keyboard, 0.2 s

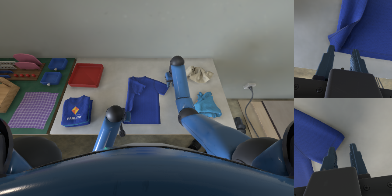R 171 736 499, 0 100 0, 98 0 20, 28. L -135 711 236, 1 97 24, 100 -1 -1, 34. Base. Camera 784, 0 88 47, 100 0 0

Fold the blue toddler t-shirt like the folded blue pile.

L> f3
